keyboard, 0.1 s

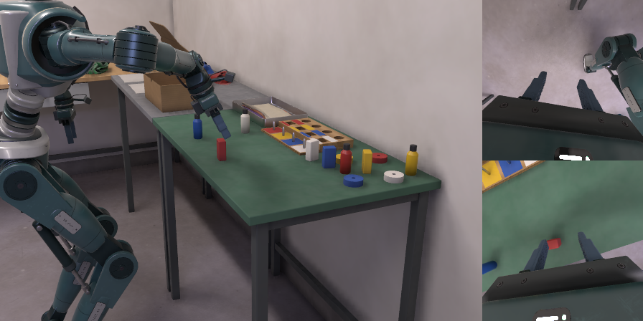R -54 428 1433, 41 91 10, 24 0 -97, 58. L -650 602 1943, 9 100 1, 14 0 -99, 60. Base. Camera 1305, 0 34 94, 100 1 0

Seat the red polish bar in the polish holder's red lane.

R> a2 f2 w9
